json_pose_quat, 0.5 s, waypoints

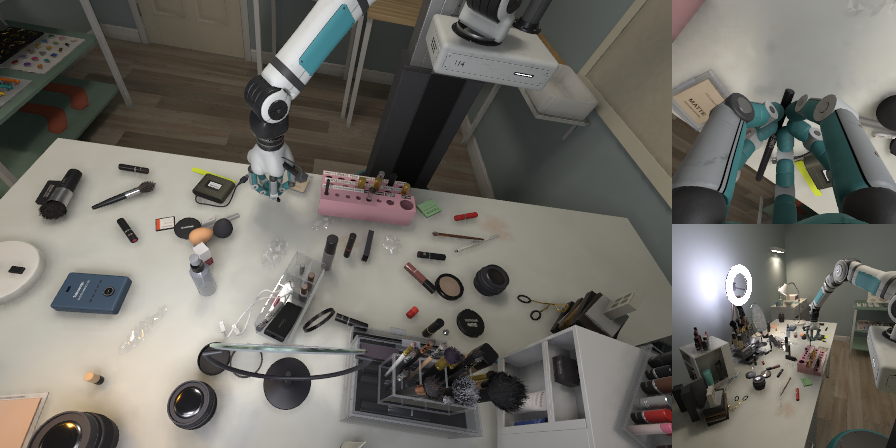R 492 -498 61, 1 1 -100, -4 -100 -2, 10, tips 0 -14 145, 14 -3 145, 6 9 143, -7 13 145, -13 -5 145. Base. Camera 1022 -391 661, -60 8 -80, -5 99 14
{"arm": {"position": [0.492, -0.498, 0.061], "rotation": [0.007, -1.000, 0.018, -0.006], "gripper": 0.010, "thumb": [0.000, -0.014, 0.145], "index": [0.014, -0.003, 0.145], "middle": [0.006, 0.009, 0.143], "ring": [-0.007, 0.013, 0.145], "little": [-0.013, -0.005, 0.145]}, "base": [0.000, 0.000, 0.000]}

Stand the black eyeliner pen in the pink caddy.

{"arm": {"position": [0.486, -0.400, 0.154], "rotation": [0.138, -0.976, -0.041, -0.164], "gripper": 0.000, "thumb": [0.000, -0.009, 0.143], "index": [0.007, -0.005, 0.142], "middle": [0.004, 0.005, 0.141], "ring": [-0.007, 0.005, 0.142], "little": [-0.006, 0.000, 0.141]}}
